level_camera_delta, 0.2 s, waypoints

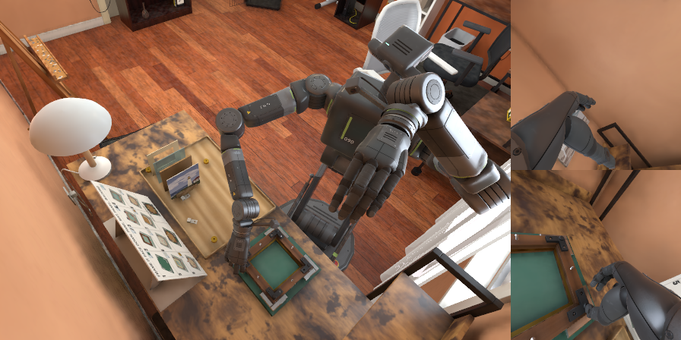R 41 1078 379, 1 100 -1, -18 0 -98, 33, tips 14 22 124, 24 69 126, 6 70 125, -10 40 66, -22 39 60. L 186 434 269, -33 81 -49, 45 59 67, 96, tips 15 12 123, 21 -106 124, 4 -106 125, -13 -107 122, -28 -104 102. Base. Camera 1145, 7 81 59, 100 -8 0

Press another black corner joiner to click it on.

R500510502500500500496t502504500i500500500m500500500r499500500l501500500 L499501499500500500500 B500500500
